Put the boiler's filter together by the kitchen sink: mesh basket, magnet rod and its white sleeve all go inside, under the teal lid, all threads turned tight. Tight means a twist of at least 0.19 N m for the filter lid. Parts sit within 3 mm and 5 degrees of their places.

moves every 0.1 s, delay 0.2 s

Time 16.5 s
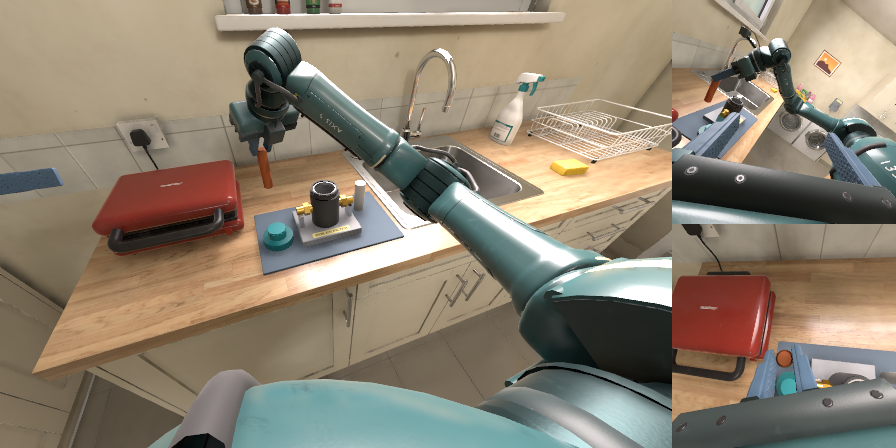C542 R457555377463580547579501561021e536554333 L421533301588507546545464419110e387592239

R555497500500503500500
R553502500500502500500
R541509500
R526513500500501499500
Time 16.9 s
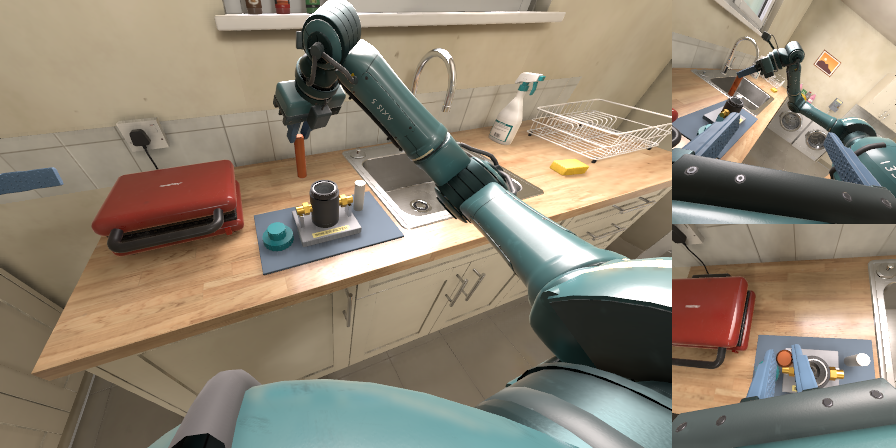C542 R479552377465580548582501558021e553557333 L421533301588507546545464419110e387592239

R512510500
hold
hold
hold
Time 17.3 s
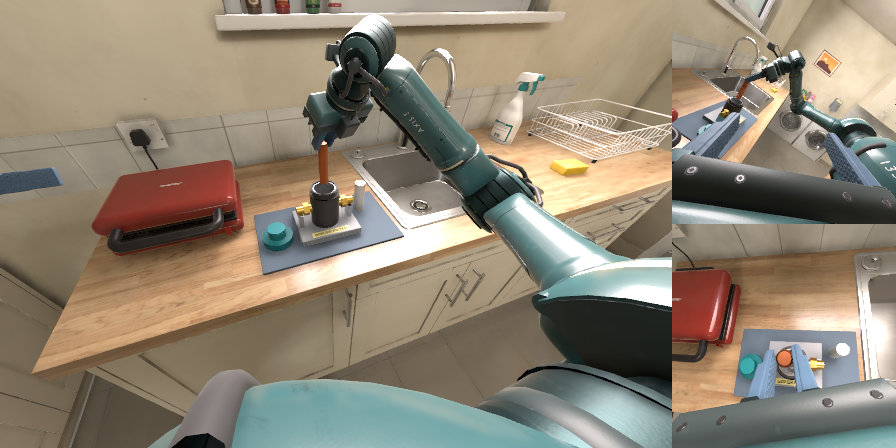C542 R486556377466581548582500557021e560560331 L421533301588507546545464419110e387592239

R500512500
R500525501
R500535501
R500536499
R500533499
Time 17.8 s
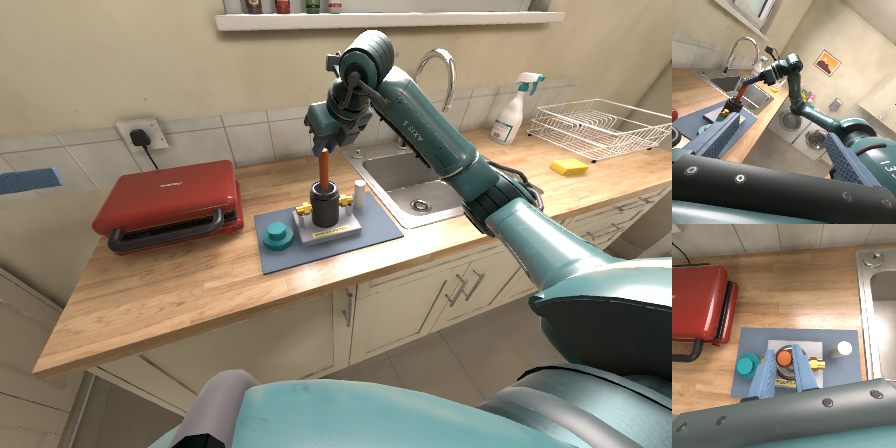C542 R486563377466580549582500557021e563565329 L421533301588507546545464419110e387592239

R500527499
R500519499
R501512499
R501509500e500507497
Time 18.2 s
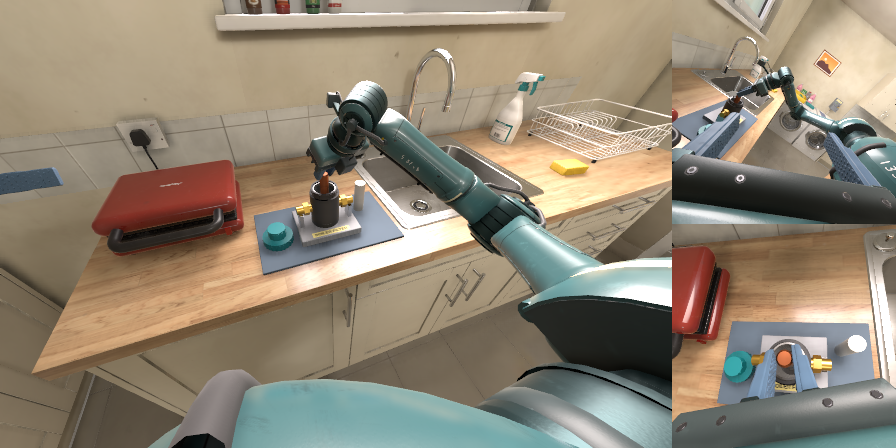C542 R486577377466580549582500557021e566571326 L421533301588507546545464419110e387592239

R500509500
hold
hold
hold
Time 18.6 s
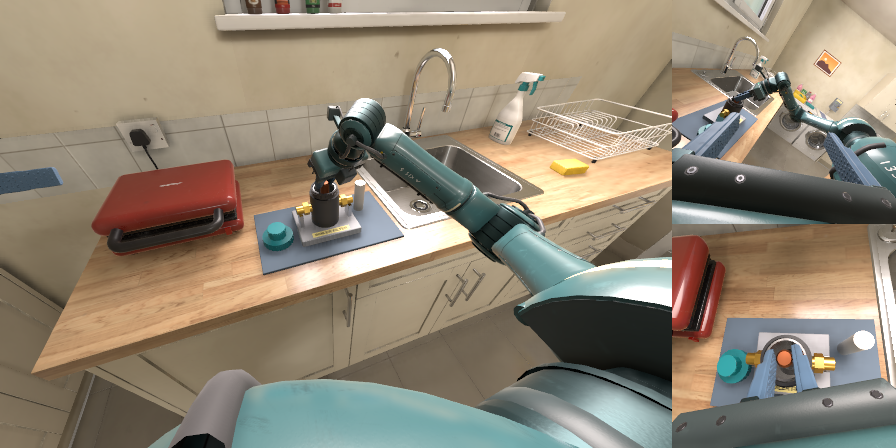C542 R486581377466580549582500557021e566573325 L421533301588507546545464419110e387592239

R500501500499500499511
R500500500
R500500500500500500500
hold
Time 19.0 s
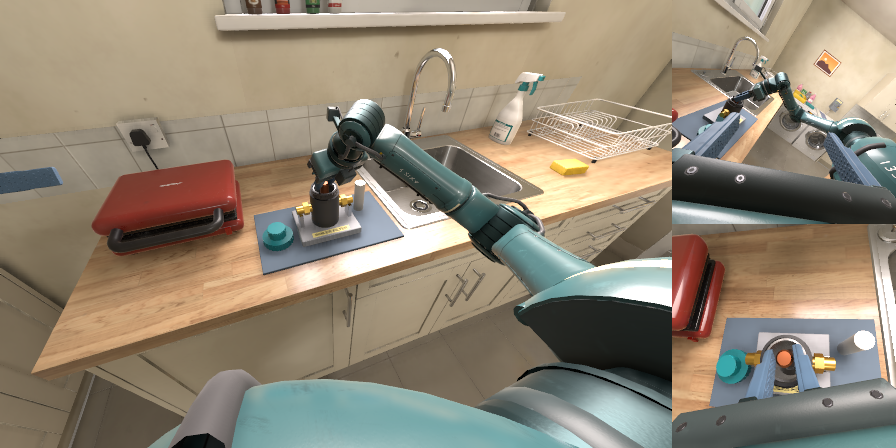C542 R486581377467581548582500557032e566573325 L421533301588507546545464419110e387592239

hold
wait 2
R502488501
R506478505500500500504
R518479514500503500500
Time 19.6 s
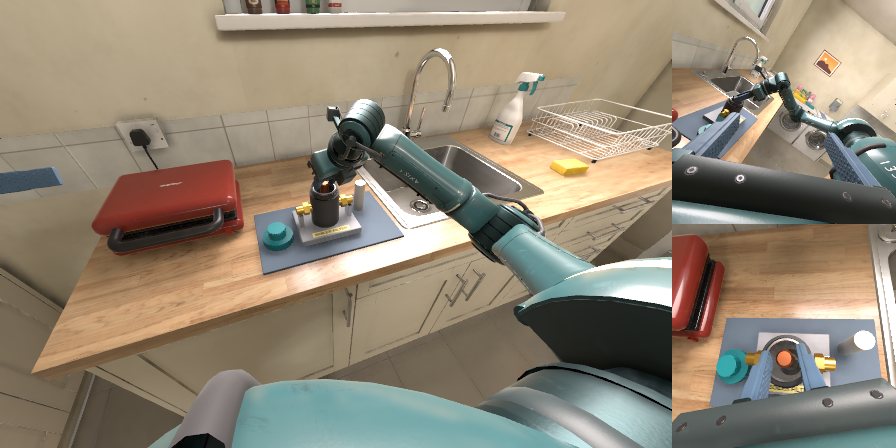C542 R486580377466581549582500557032e566572325 L421533301588507546545464419110e387592239

R530489524499507500508
R537498529499508500500
R538505530499508500503
R534516526499509499500
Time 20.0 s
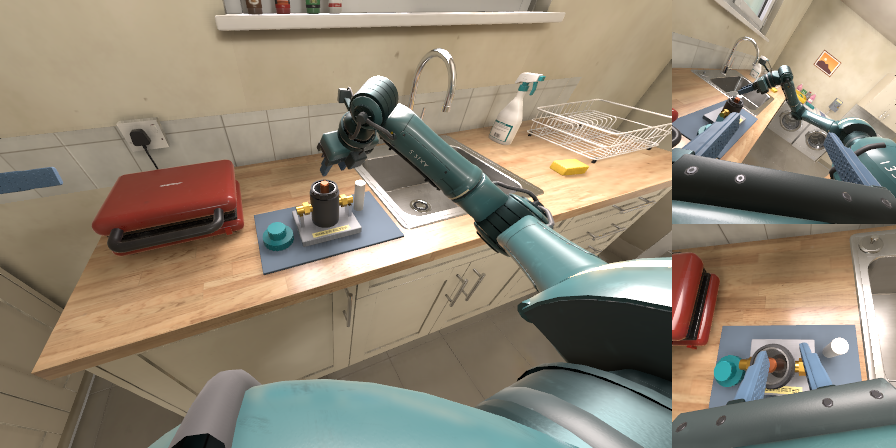C542 R495573385469581550586501552044e570568326 L421533301588507546545464419110e387592239

R528525522500508499500
R518527514500506500500
R508523506500504500500
R502513501
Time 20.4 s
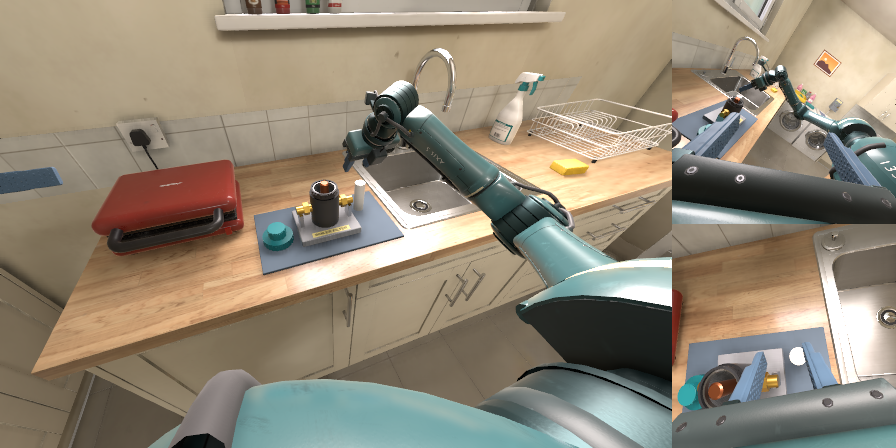C542 R509581395476582552591500541047e575570323 L421533301588507546545464419110e387592239

hold
hold
R500510500
R500518500
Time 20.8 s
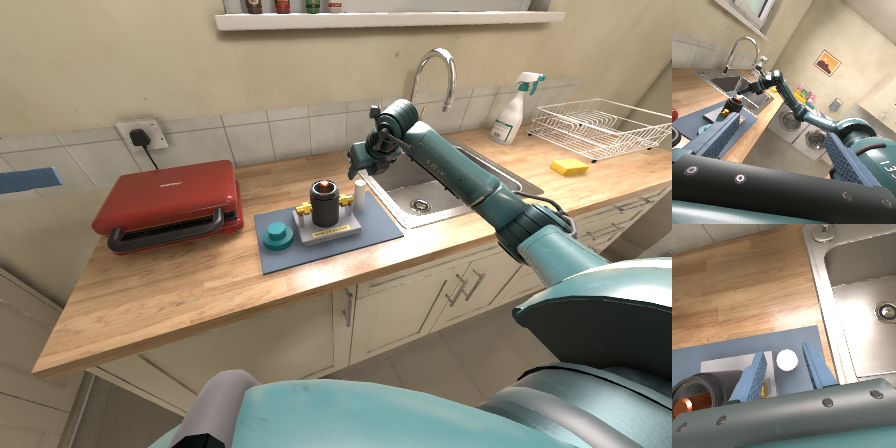C542 R510586396477582553592501539047e576571322 L421533301588507546545464419110e387592239

R500517500
R500510500
hold
R500501500
